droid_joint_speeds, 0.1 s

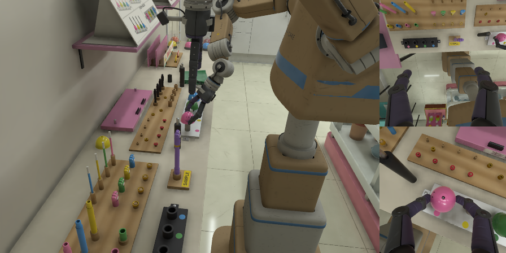R joints 77 31 -124 112 -28 -51 -140, 392 -165 73, 51 18 -84, 34 -94 1, 47, tips 0 -31 146, 0 32 146. L joints 135 29 -107 110 -83 39 -103, 342 225 409, 0 0 -100, 0 -100 0, 126, tips 0 75 146, 0 -74 147. Torso joints 625. Base. Camera 289 896 677, 8 -85 -52, -99 -11 3

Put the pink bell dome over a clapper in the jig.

[0.00, 0.00, 0.00, 0.00, 0.00, 0.00, 0.00, 0.74, 0.000, 0.000, 0.000, 0.000, 0.000, 0.000, 0.00, 0.00, 0.00, 0.00, 0.00, 0.00, 0.00, 0.00, 0.000, 0.000, 0.000, 0.000, 0.000, 0.000, 0.000, 0.000, 0.000, 0.00]
